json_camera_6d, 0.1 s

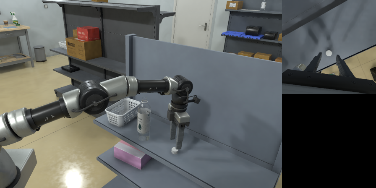R 155 214 1000, -2 91 42, 24 41 -88, 60. Camera 674, 1 -91 -42
{"arm": {"position": [0.155, 0.214, 1.000], "rotation": [0.971, -0.084, 0.222, 0.237, 0.413, -0.879], "gripper": 0.060}}

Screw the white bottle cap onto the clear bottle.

{"arm": {"position": [0.156, 0.225, 1.006], "rotation": [0.975, -0.080, 0.205, 0.220, 0.417, -0.882], "gripper": 0.060}}
